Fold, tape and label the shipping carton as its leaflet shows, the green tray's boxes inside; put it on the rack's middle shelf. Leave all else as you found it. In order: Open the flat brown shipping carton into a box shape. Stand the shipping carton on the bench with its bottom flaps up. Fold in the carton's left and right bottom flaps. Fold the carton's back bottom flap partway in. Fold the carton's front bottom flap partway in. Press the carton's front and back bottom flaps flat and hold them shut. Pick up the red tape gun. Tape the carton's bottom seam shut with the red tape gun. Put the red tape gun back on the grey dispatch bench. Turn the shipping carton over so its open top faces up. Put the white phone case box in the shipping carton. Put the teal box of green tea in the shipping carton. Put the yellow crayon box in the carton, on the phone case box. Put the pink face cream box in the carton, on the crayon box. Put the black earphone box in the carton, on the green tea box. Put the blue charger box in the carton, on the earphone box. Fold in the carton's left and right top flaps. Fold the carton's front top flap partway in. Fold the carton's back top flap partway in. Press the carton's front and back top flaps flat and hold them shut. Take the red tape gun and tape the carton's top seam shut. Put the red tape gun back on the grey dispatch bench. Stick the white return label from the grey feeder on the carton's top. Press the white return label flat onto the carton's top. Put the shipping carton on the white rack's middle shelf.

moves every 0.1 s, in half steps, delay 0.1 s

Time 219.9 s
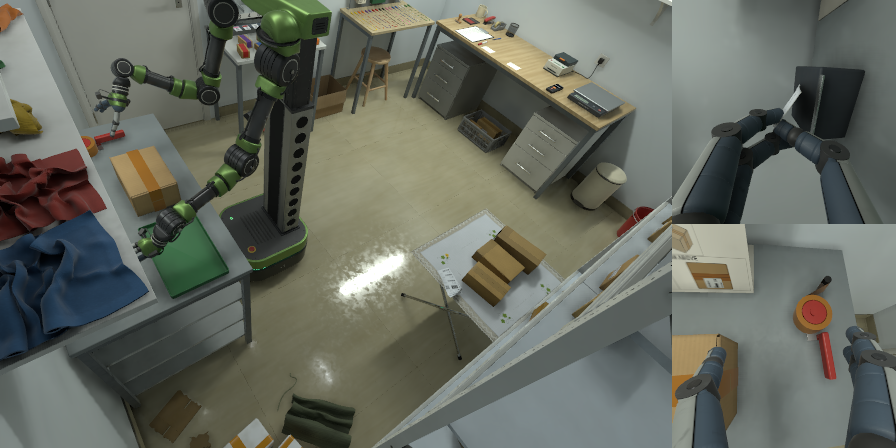C550 R298779578446581477441483579126t500425646i512575647m488574647e393762635 L358799422418520447519598508000t500497641i512492646m488511636e452754518

R510508490 L498438636488548503500
R510508490 L488452646490550500500
R510508490 L486458649492552500500i500532480m500495504
R510506490 L486460647494554499500
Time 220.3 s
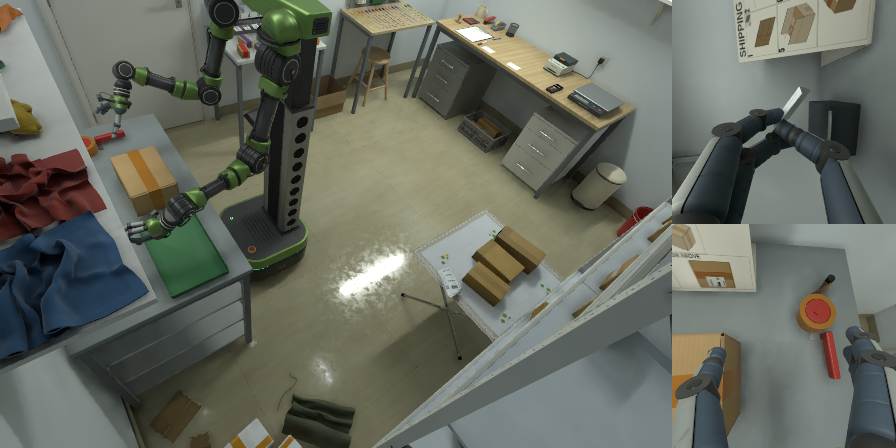C550 R299780576445581477441483579126t500425646i512575647m488574647e394762634 L359788441407516466518598497000t500497641i512492646m488510638e460760529

R510506490 L485460643494554499500i500532479m500494504
R510506492 L486462638494554499500
R510506492 L485464635494554499500m500493505
R510506492 L482468631496554499500
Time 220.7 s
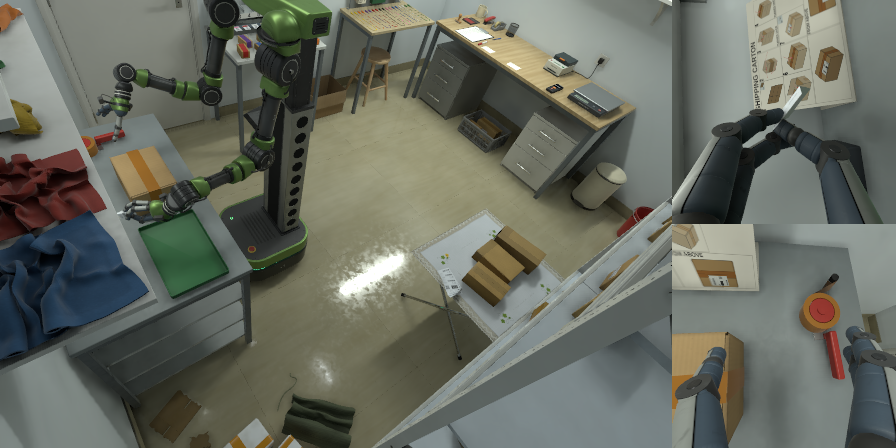C550 R301781575446581477441483579126t500425646i512575647m488574647e395762634 L356783464402517492517598489000t500498641i512492646m488510638e464762536

R508506490 L480472623496554499500i500533478m500492506
R508506492 L475478618498554500500
R508504492 L474484612500554500500i500533477m500491506
R508504492 L469488607502554498500
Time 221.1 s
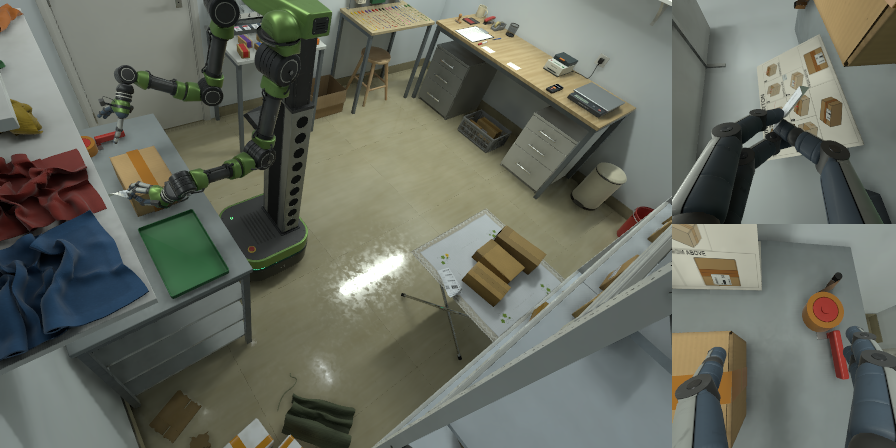C550 R302782573446581477441483579126t500425646i512575647m488574647e396762634 L353778484403518519514597483000t500498641i512492646m488510639e464762538

R508504492 L465494602503554497500m500490506
R506504492 L462498597505554495500
R507504494 L459502593507552494500t500482487i500532478m500486508
R507504494 L458506589509552494500t500484490i500530480m500483509
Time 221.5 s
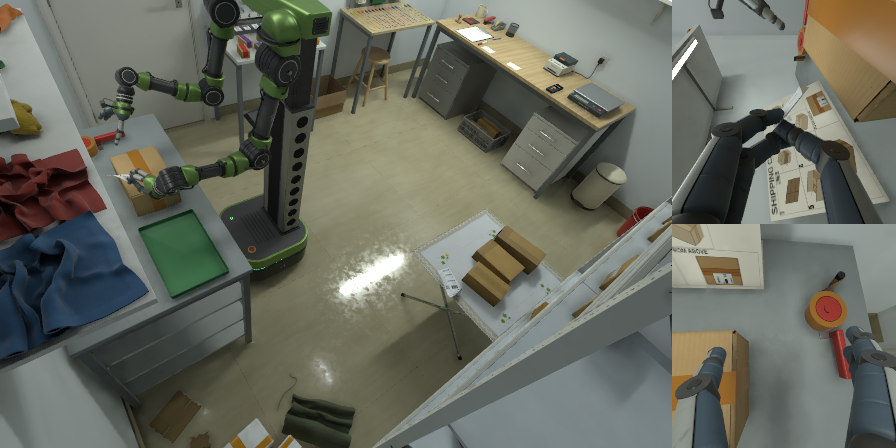C550 R303783572446581477441483579126t500425646i512575647m488574647e397762634 L348777501413518546510598480000t500498641i512492645m488510639e459761536

R509504494 L456508588510550492500t500487492i500528482m500480510
R509502494 L458506585512550491500t500486491i500529481m500482510
R507502494 L460506579512546489500m500488506
L472504558510534492500m500492504
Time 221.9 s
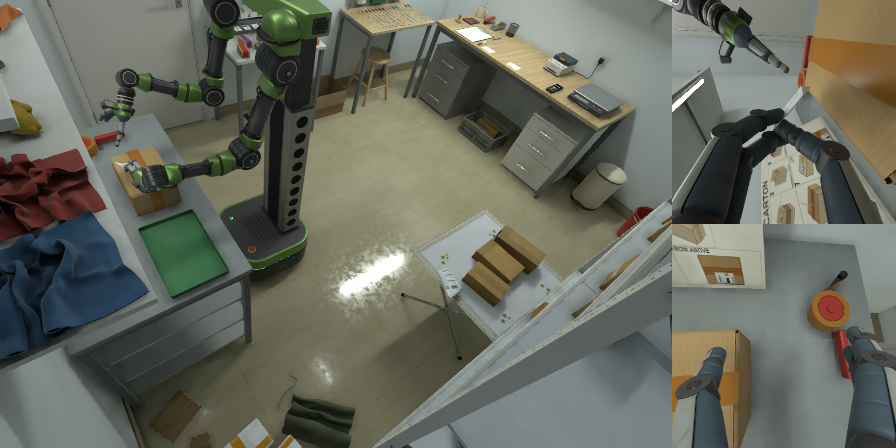C550 R304784570446581477441483579126t500425646i512575647m488574647e397762634 L342779515430518569509598483000t500498642i512493645m488504642e449757531

hold
hold
hold
R504498501
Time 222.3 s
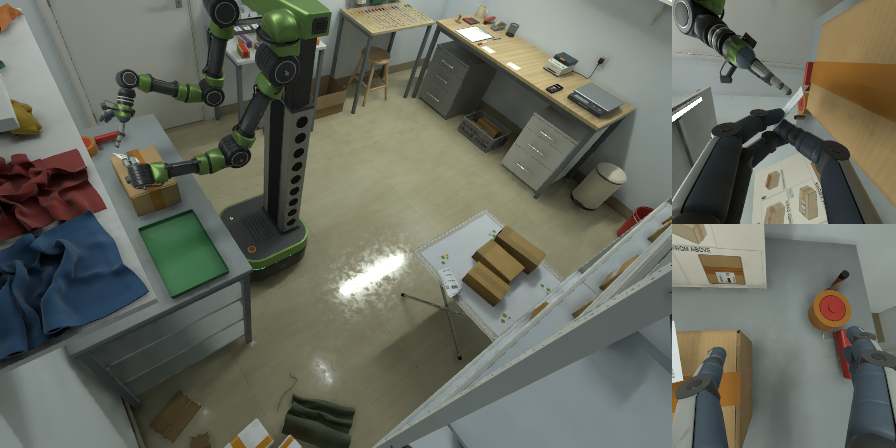C550 R304785570446581477441483579126t500425646i512575647m488574647e398762634 L338780523441517579511598486000t500498642i512493645m488504642e442754529

Li500529480m500491504
hold
L502504500505498493500
L502510498511496485500
